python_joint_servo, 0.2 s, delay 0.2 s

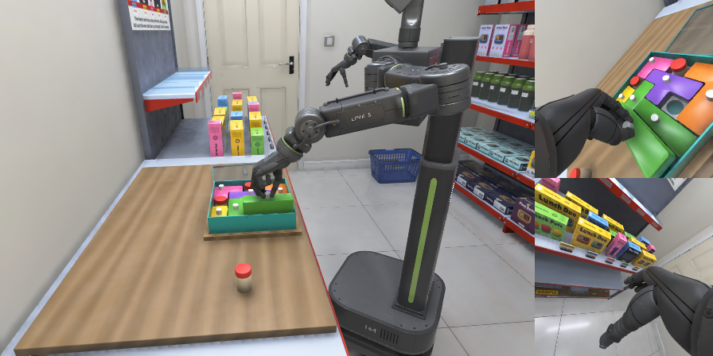R joints 122 92 -107 133 -105 74 -137, 417 -335 242, 0 0 -100, 100 0 0, 81, tips 13 -10 103, 18 89 104, 3 90 105, -11 90 102, -24 88 86. L joints 84 135 -99 108 91 -39 -2, 209 634 122, 0 1 -100, -90 -43 -1, 6, tips 12 -29 105, 19 -47 106, 5 -49 105, -9 -36 47, -18 -35 43. Torso joints 692. Base. Camera -195 1268 490, 49 -77 -40, -85 -53 -2
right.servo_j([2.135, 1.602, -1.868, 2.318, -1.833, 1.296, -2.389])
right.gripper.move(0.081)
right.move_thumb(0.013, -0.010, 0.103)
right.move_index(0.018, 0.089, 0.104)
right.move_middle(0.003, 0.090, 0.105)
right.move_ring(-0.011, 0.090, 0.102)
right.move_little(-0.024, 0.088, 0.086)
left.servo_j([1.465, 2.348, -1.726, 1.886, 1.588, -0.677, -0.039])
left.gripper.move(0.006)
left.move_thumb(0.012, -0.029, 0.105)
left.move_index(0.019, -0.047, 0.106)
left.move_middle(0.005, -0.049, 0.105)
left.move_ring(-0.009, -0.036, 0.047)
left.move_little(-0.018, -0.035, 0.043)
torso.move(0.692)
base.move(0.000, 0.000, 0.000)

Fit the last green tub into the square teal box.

left.servo_j([1.474, 2.342, -1.765, 1.874, 1.580, -0.648, -0.048])
left.gripper.move(0.000)
left.move_thumb(0.015, -0.046, 0.099)
left.move_index(0.017, -0.036, 0.101)
left.move_middle(0.005, -0.041, 0.101)
left.move_ring(-0.009, -0.036, 0.046)
